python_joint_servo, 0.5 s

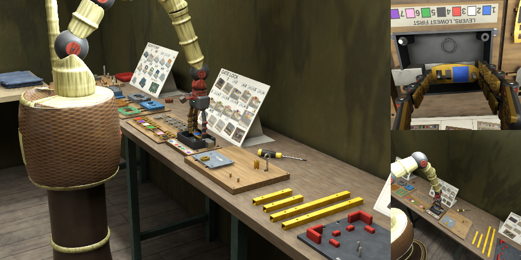R joints -3 33 34 93 9 20 -19, 553 47 53, -2 5 -100, -25 97 5, 81. Torso joints 410. Base. Camera -19 -1983 801, 25 91 -33, 96 -27 -1
arm.servo_j([-0.061, 0.574, 0.600, 1.624, 0.151, 0.356, -0.338])
arm.gripper.move(0.081)
torso.move(0.410)
base.move(0.000, 0.000, 0.000)

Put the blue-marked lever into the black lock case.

arm.servo_j([-0.062, 0.584, 0.602, 1.616, 0.151, 0.352, -0.338])
arm.gripper.move(0.096)
